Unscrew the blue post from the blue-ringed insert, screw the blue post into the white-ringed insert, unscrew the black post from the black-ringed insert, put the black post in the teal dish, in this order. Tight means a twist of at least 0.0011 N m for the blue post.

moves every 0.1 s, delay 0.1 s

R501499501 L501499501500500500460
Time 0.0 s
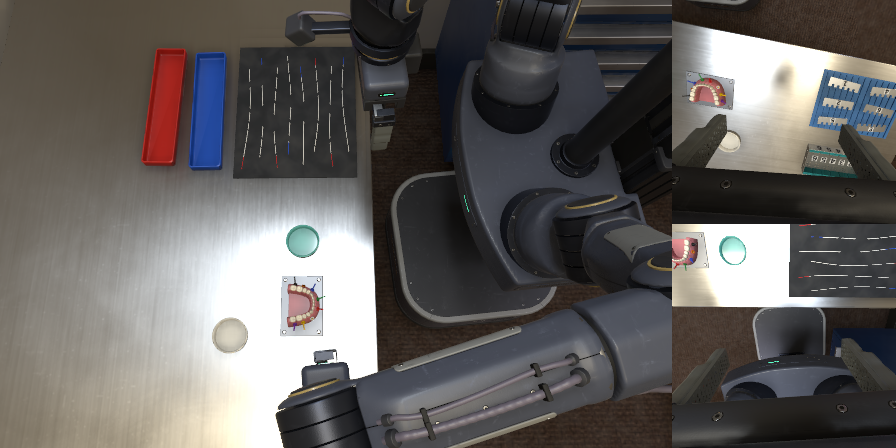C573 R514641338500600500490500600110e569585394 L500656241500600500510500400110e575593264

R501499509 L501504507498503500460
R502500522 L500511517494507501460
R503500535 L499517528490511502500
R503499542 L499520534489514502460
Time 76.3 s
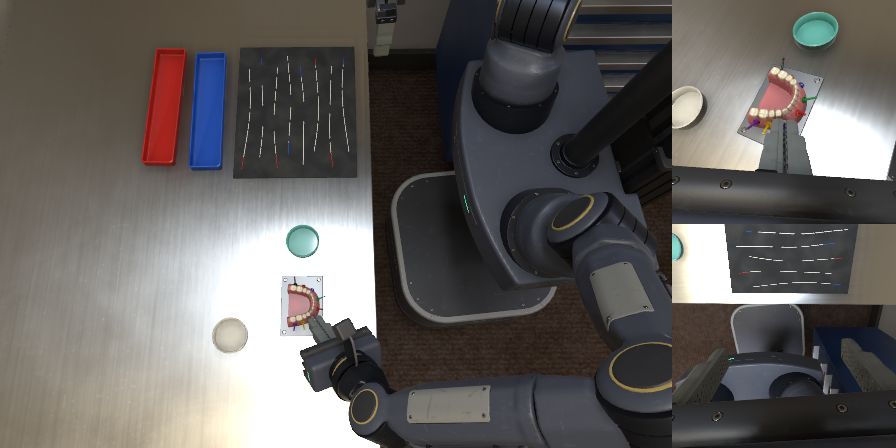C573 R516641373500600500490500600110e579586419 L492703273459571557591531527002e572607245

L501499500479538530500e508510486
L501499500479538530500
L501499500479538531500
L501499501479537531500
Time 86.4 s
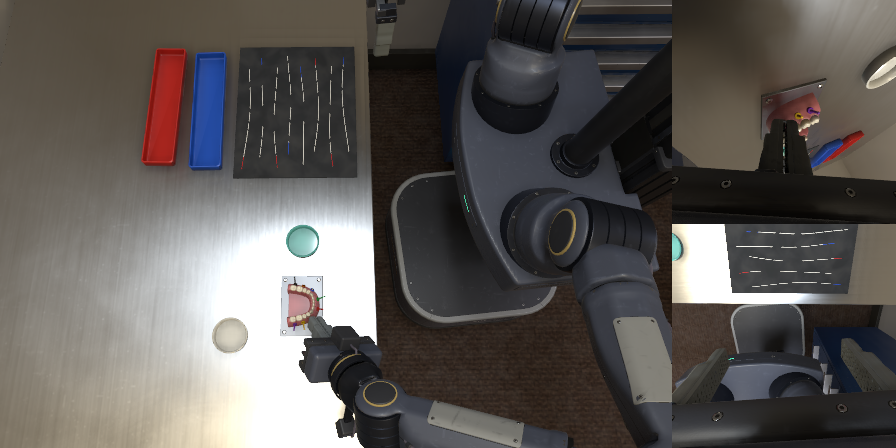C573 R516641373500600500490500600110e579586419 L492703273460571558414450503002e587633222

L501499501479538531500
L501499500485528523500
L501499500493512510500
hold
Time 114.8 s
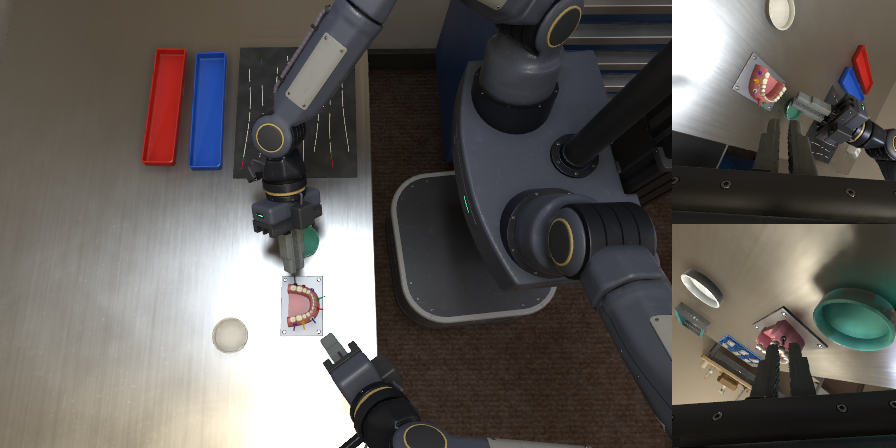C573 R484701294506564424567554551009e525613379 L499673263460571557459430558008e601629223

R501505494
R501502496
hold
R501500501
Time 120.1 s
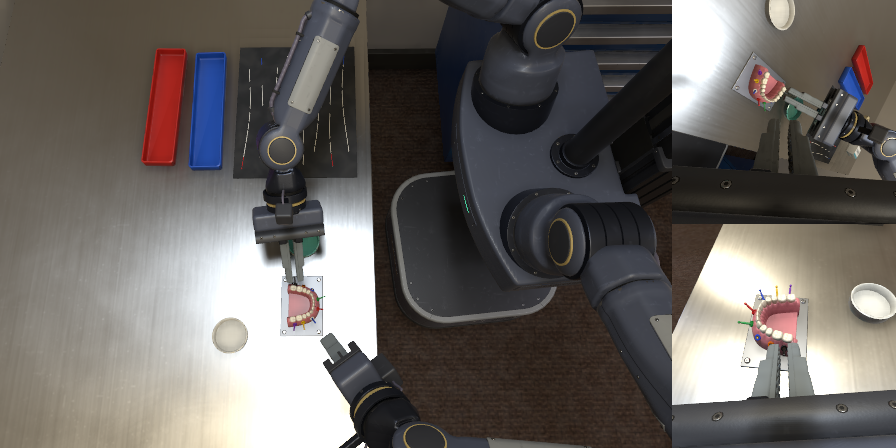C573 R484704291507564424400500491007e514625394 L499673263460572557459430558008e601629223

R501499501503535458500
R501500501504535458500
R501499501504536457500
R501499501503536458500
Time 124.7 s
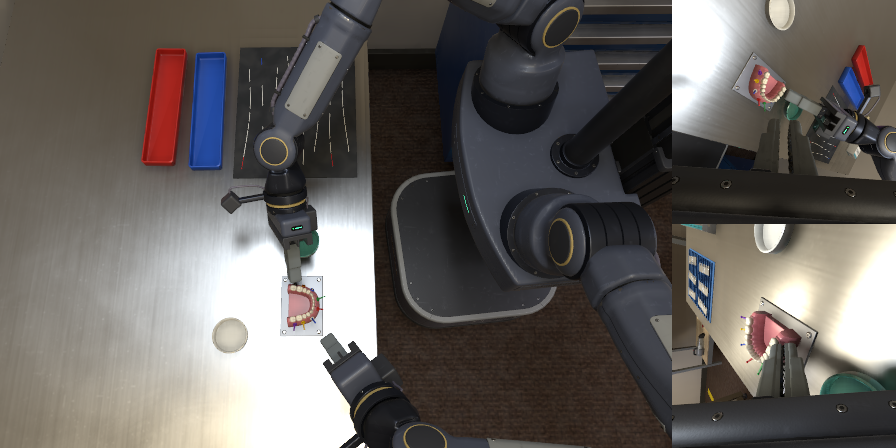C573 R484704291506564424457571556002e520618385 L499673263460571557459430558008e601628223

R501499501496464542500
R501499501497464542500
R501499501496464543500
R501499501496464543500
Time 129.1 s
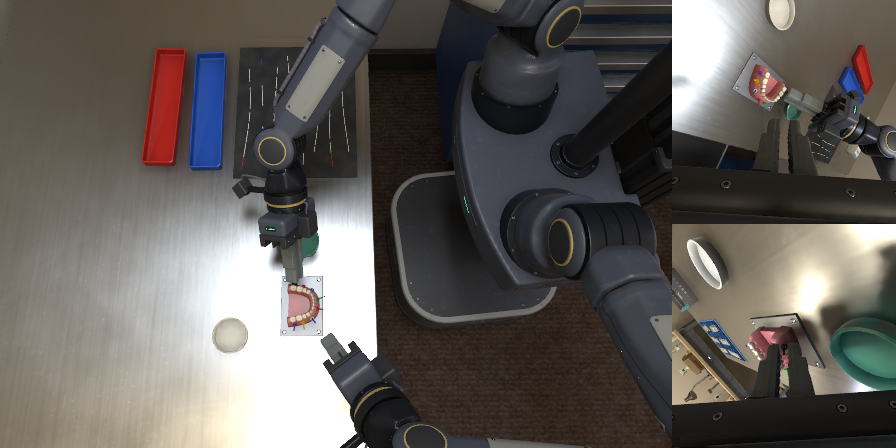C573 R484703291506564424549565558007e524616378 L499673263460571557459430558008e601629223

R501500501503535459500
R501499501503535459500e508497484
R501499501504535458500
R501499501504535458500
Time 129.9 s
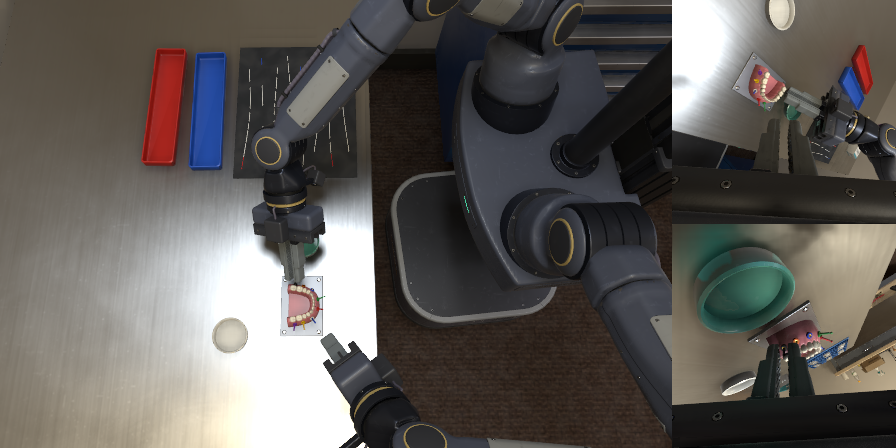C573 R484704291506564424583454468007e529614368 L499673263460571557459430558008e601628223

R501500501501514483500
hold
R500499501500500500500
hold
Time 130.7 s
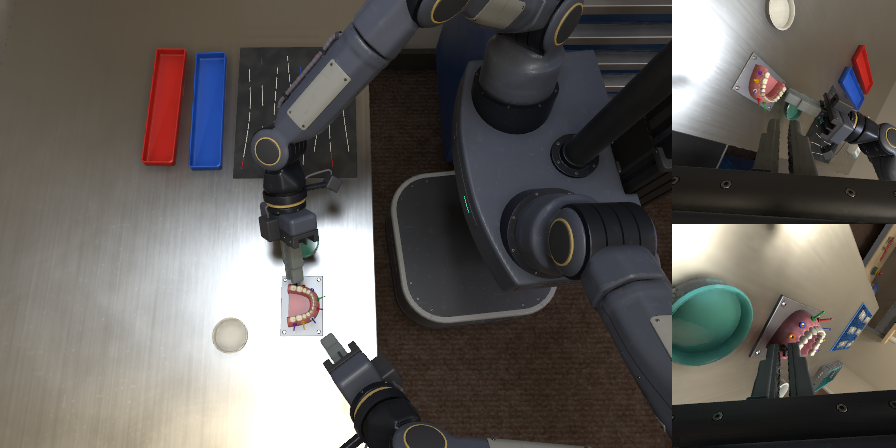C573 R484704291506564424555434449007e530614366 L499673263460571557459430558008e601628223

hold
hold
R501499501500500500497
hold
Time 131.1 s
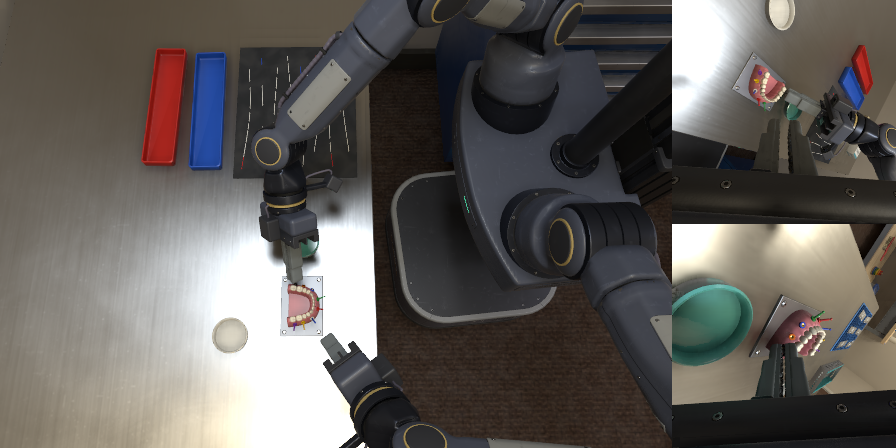C573 R484704291506564424556434449002e531614366 L499673263460571557459430558008e601628223

hold
R501499501499492509500
R501499501498478526500
R501499501497468538500
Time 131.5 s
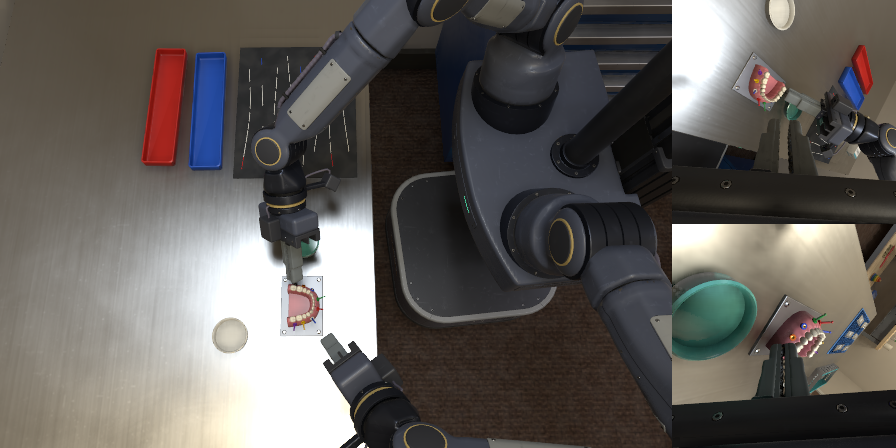C573 R484704291506565424566440455002e530614366 L499673263460571557459430558008e601628223

R501499501496465542500e495502508
R501499501496464542500
R501499501496465541500
R501499501496463543500
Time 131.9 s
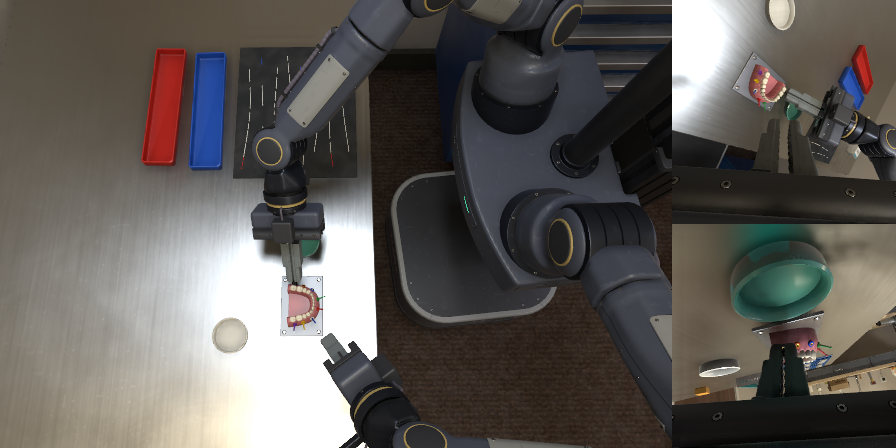C573 R484704291506565424600493502002e529614370 L499673263460571557459430558008e601629223

R501498501496464542500
R501498501496464542500
R501498501496464542500
R501498501496464543500
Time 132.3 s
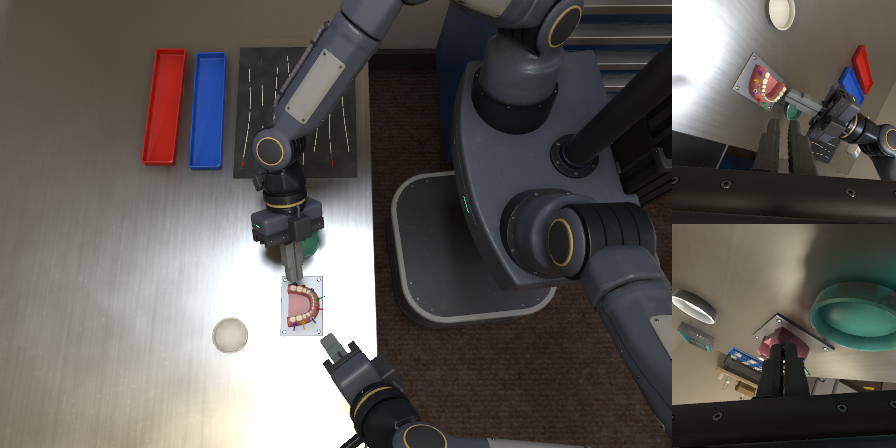C573 R484704291506564424571551549002e525615375 L499673263460571557459430558008e601629223

R501498501496464543500e493504511
R501498502496464542500
R501498502496465541500
R501498502496465542500
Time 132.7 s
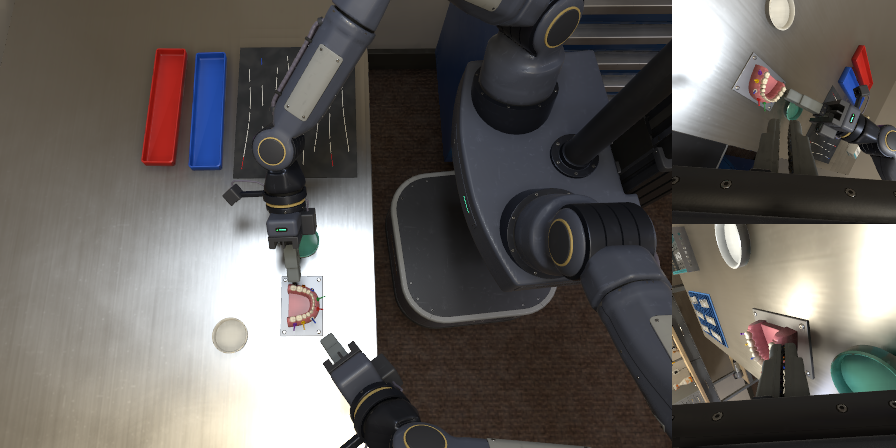C573 R484704291506564424497576564002e522617381 L499673263460571557459430558008e601629223

R501498502496465542500
R501498502496464542500
R501498502496464543500
R501498502496465542500
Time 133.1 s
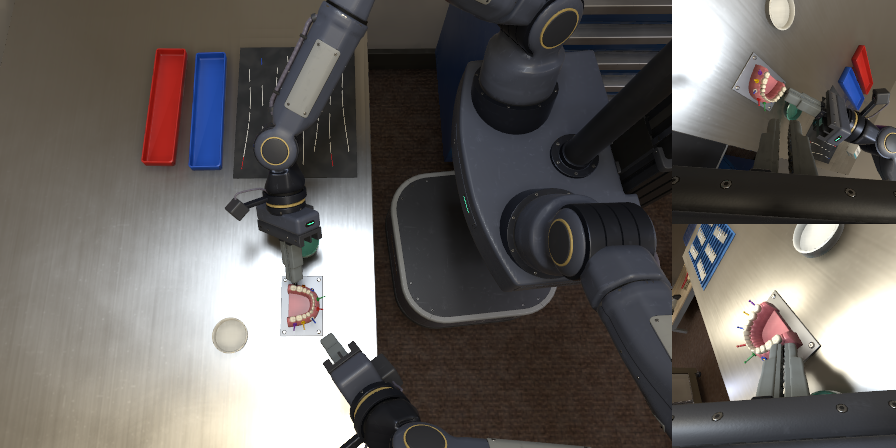C573 R484704291507564424424553538002e518620387 L499673263460571557459430558008e601629223

R500498502496465541500
R500498502496465541500e493509510
R500498502496466542500
R500498502496466542500
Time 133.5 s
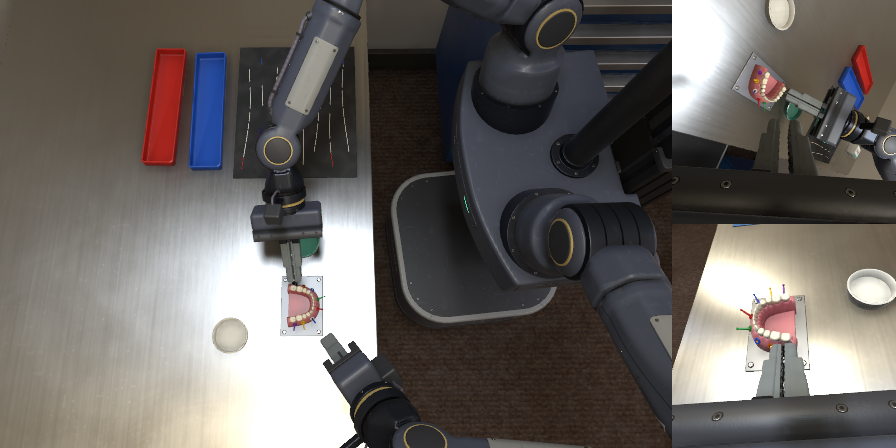C573 R484703291507564424401497488002e515624392 L499673263460571557459430558008e601628223

R500498502496464543500
R500498502496465542500
R500498502496465542500
R500498502496464543500
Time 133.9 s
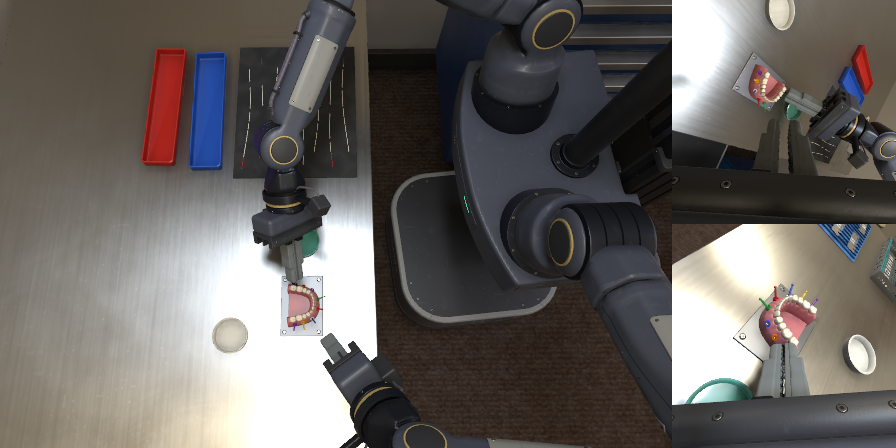C573 R484703291507564424441441445002e512629398 L499673263460571557459430558008e601628223

R500498502496466541500
R500498503496473533500
R499497503498487516500
hold
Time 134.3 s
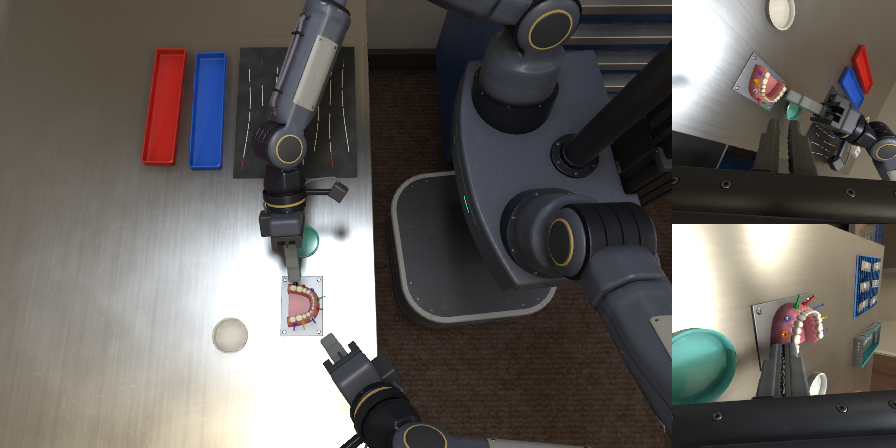C573 R484704291507564424504423436002e509635402 L499673263460571557459430558008e601628223

R499496504500500501500
hold
hold
R501499501500500500500
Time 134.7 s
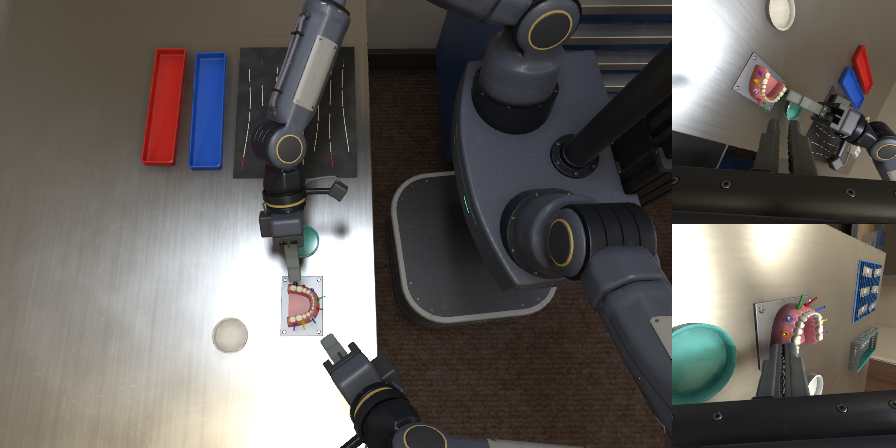C573 R484703291507565424507424436002e509636402 L499673263460571557459430558008e601628223

hold
hold
hold
R501499502500501500510
R501499502500500500507
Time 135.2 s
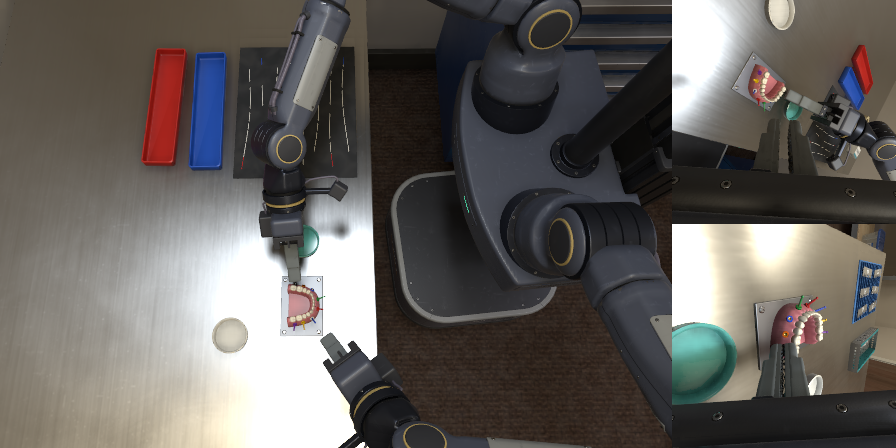C573 R484703291507565424507424436002e509636402 L499673263460571557459430558008e601628223

hold
hold
R501499500500502498500
R501498501501513485500
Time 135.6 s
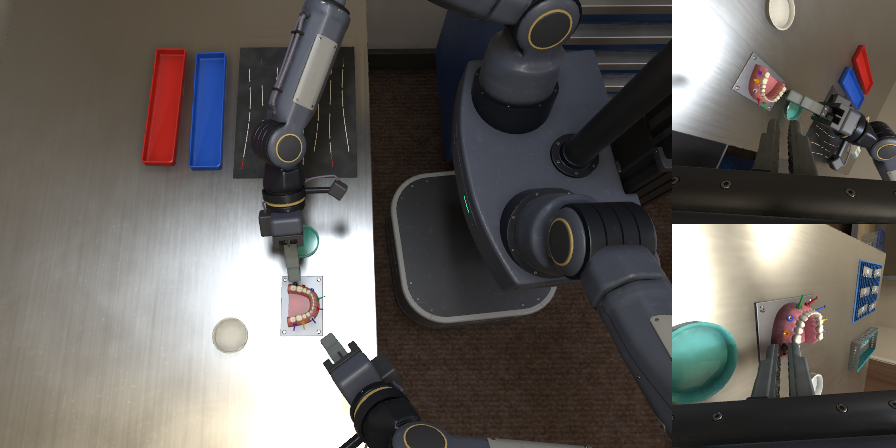C573 R484703291507565424507424436007e509636402 L499673263460571557459430558008e601629223

R500498502502527469500
R500498502503534460500
R500499502503535458500
R501499501504536457500
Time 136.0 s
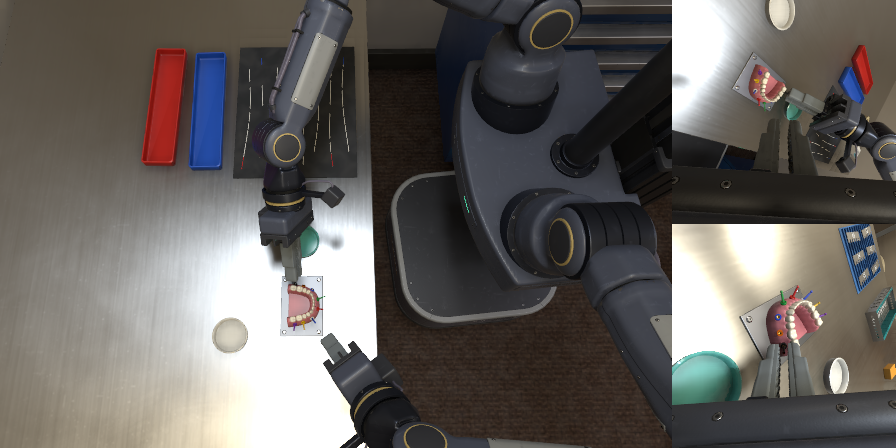C573 R483703292506564424458432440007e511632400 L499673263460571557459430558008e601629223

R501499501504535458500
R501499501504535459500
R501499501504536458500
R501499500503536458500
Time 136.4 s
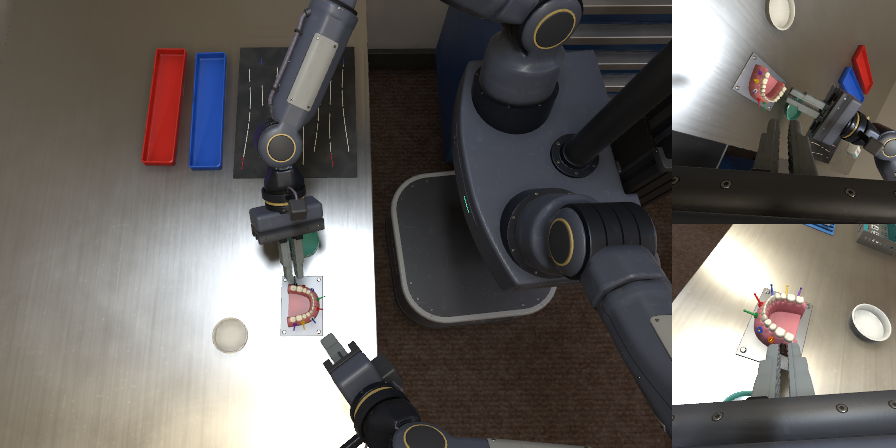C573 R483703292506564424405480475007e514626396 L499673263460571557459430558008e601629223

R501499501503536457500e508489484
R501500501503535457500
R501499500504535458500
R500500501504535459500
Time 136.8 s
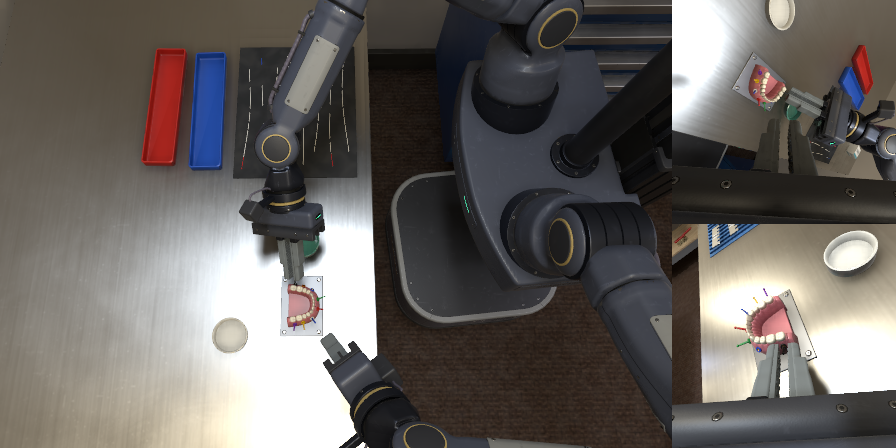C573 R483703291507564423413542527007e517621390 L499673263460571557459430558008e601629223

R501499501504536458500
R501499501503535458500
R501499501503536458500
R501500501504536458500
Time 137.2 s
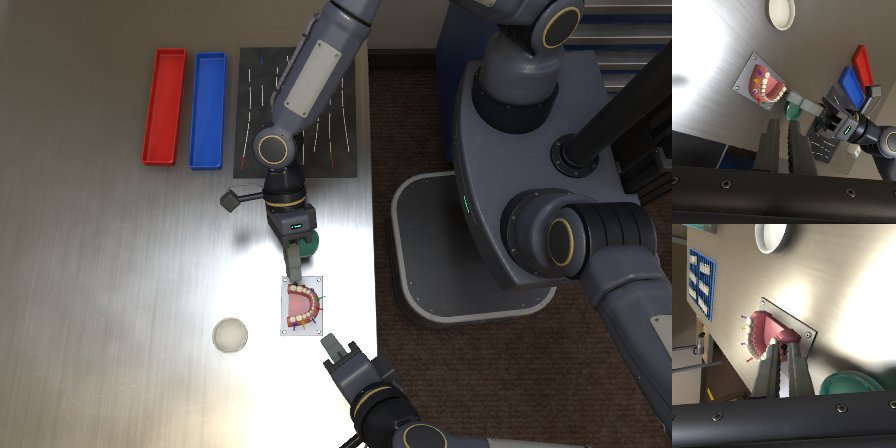C573 R483703291506564424476575561007e521618384 L499673263460571557459430558008e601629223

R501500500504536457500
R501500500503536458500
R501500501503535458500
R501499501503535459500
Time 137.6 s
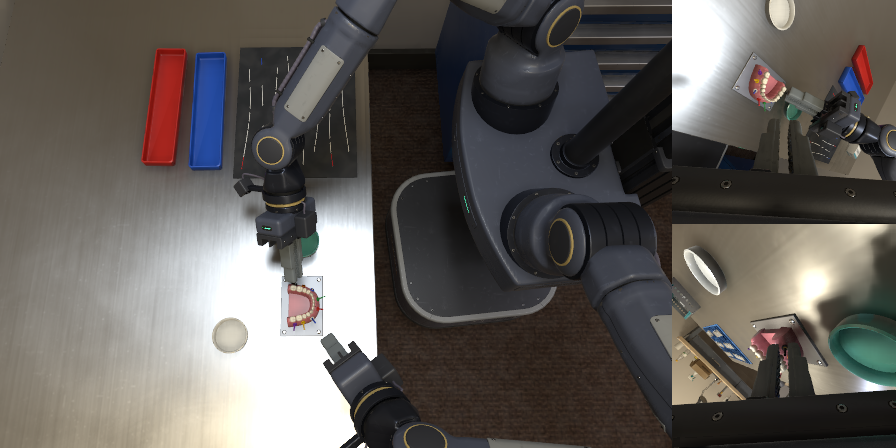C573 R483703291506564424555561556007e524615378 L499673263460571557459430558008e601629223

R501499501503535458500
R501499501503535458500
R501499501504535458500e508499485
R501499500504536458500
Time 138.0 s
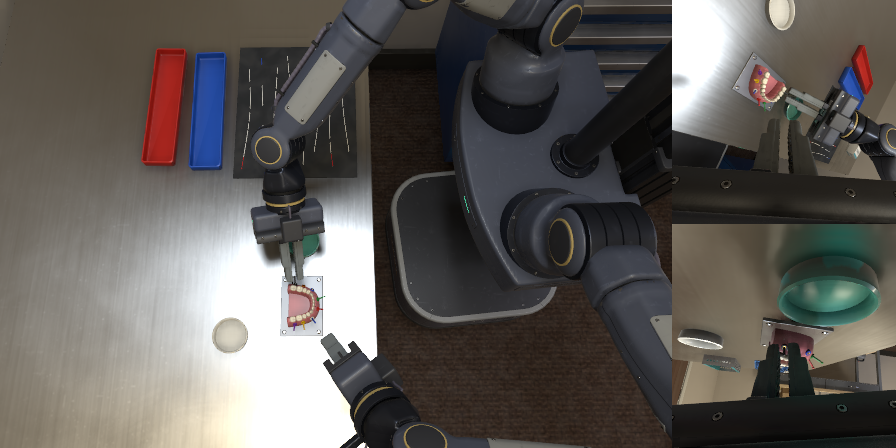C573 R483703291507564424598509516007e527614373 L499673263460571557459430558008e601629223

R501499500504536458500
R500500501503536458500
R500500501503535459500
R501500501502524472500
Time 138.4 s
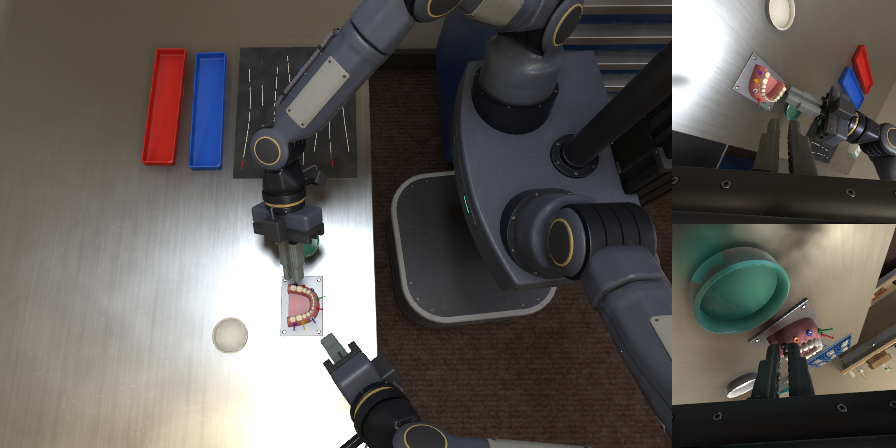C573 R483703291506564424580451465007e530614368 L499673263460571557459430558008e601629223

R501499501501510488500
hold
hold
R501499501500500501497
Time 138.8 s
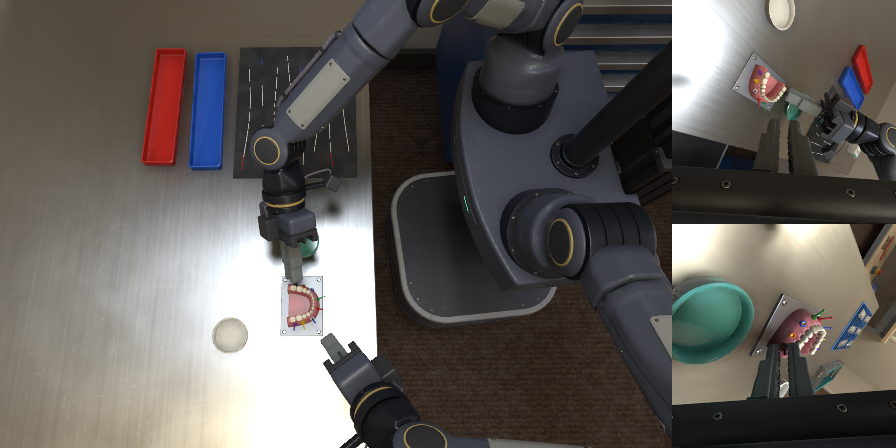C573 R483704291507564424555434449007e530614366 L499673263460571557459430558008e601629223

hold
R501499501500500500500
R501499501500500500497
hold
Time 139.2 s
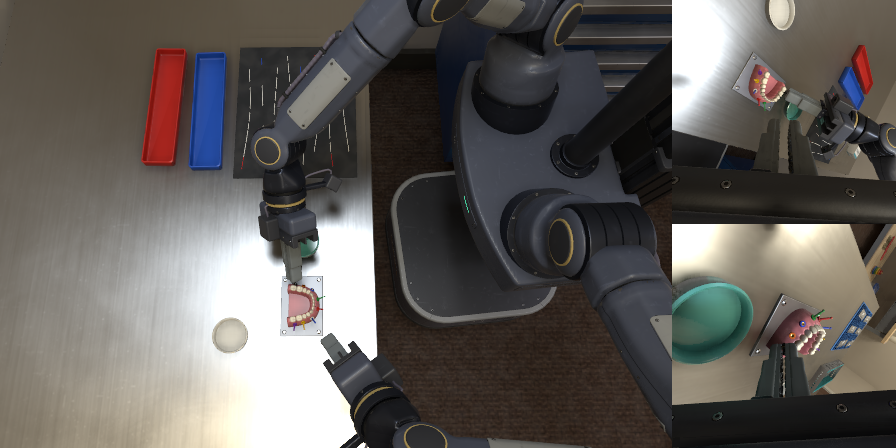C573 R483703291506564424555434449002e531614366 L499673263460571557459430558008e601629223

hold
R501500501500499501500
R501500501499488514500
R501500501497474531500e496501503
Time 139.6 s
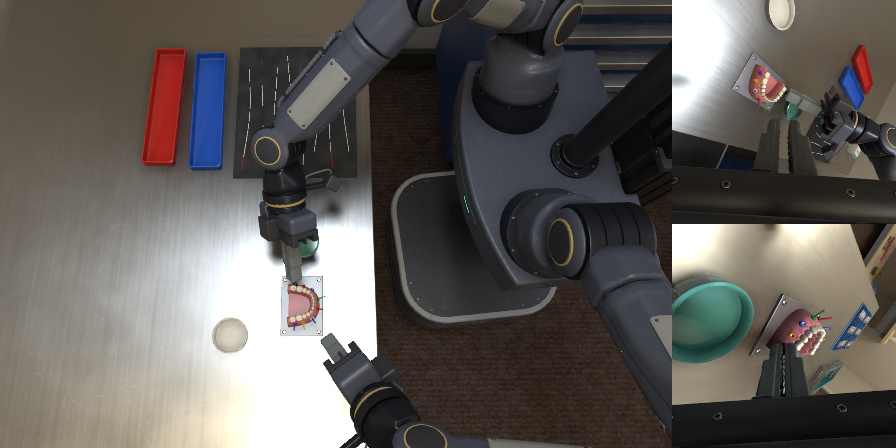C573 R483703291506564424558436450002e531614366 L499673263460571557459430558008e601629223

R501500501497466540500
R500500501497465541500
R500500501496464543500
R500500501496465542500
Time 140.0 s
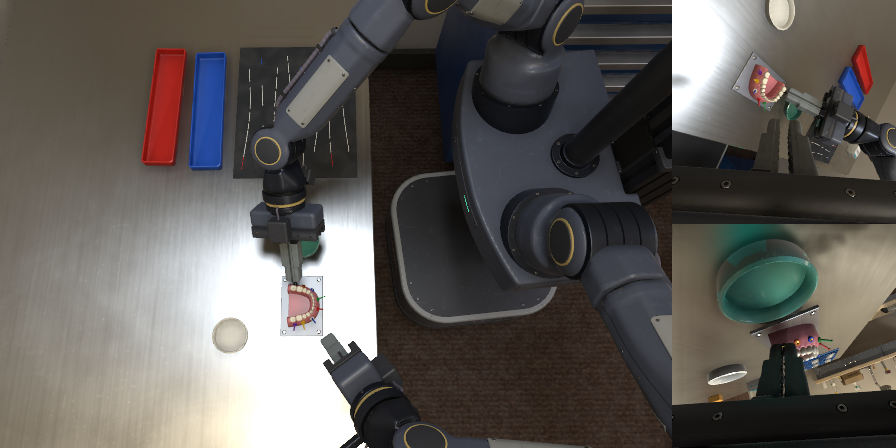C573 R483703291507564424598482493002e529614369 L499673263460571557459430558008e601628223

R500499501497465542500
R500499501497464543500
R500499501496464543500
R500499501496465542500
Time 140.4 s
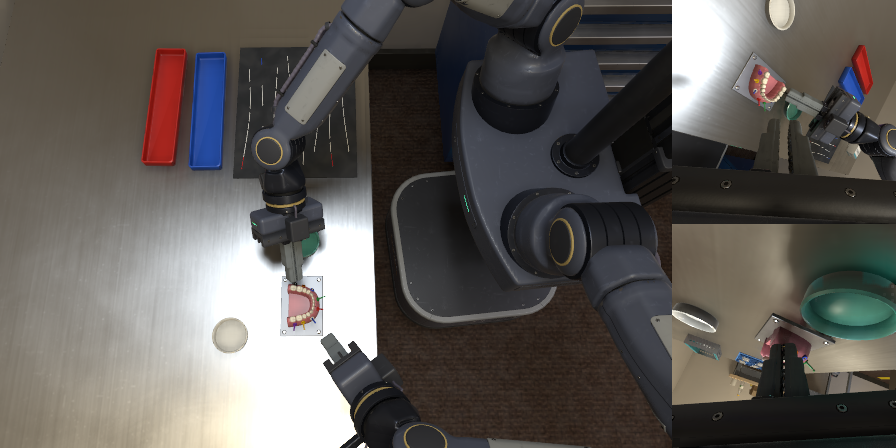C573 R484703291507564424580542542002e526615374 L499673263460571557459430558008e601628223

R500499501496465542500
R500499501496465542500e494504510
R500499501496465543500
R500499501497465543500
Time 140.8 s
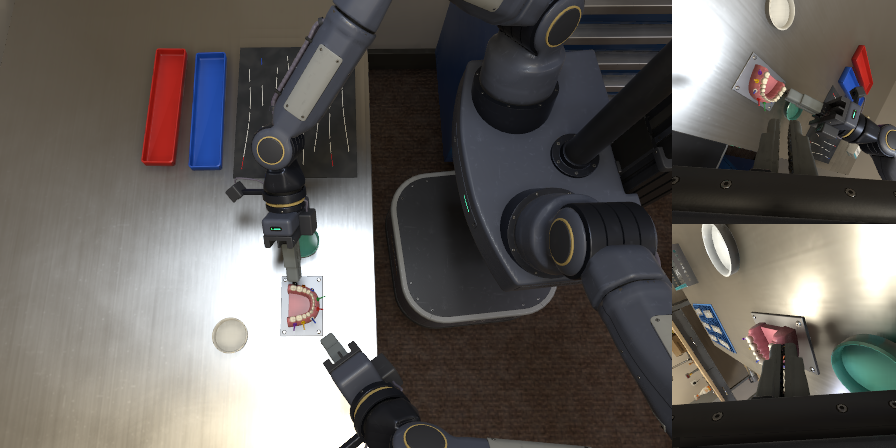C573 R484703291507564423512576564002e522616380 L499673263460571557459430558008e601628223

R500499501497464543500
R500499501496464542500
R500499501496464543500
R500499501496465542500
